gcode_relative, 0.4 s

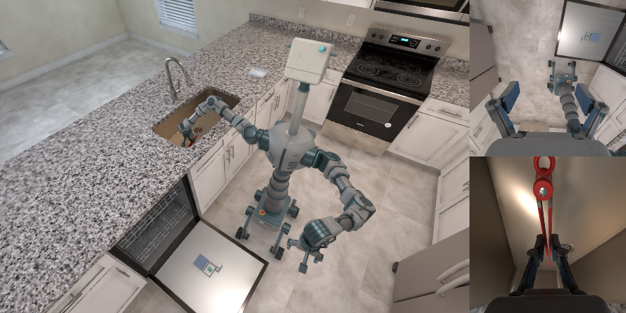R -23 -773 793, -36 -6 -93, 17 -98 -1, 12. L 571 238 1176, 0 0 -100, 0 -100 0, 96. Base. Camera 930 132 2086, -57 -31 -76, -47 88 0

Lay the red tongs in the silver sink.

T1 G91 G1 X0.3 Y-0.8 Z-66.6 A0.0 B0.0 C0.0 S8.6
